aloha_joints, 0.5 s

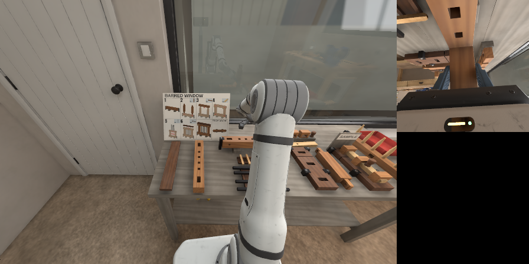R joints 16 28 97 -57 61 113, 567 -312 891, -9 -74 -67, 99 -12 0, 50. Torso joints 318. Base. Camera 9 142 1362, 78 -8 -62, -10 -100 0
[0.272, 0.495, 1.694, -0.998, 1.071, 1.980, 0.45, 0.318, 0.000, 0.000, 0.000]

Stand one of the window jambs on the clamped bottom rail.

[0.273, 0.494, 1.696, -0.997, 1.068, 1.979, 0.62, 0.319, 0.000, 0.000, -0.001]
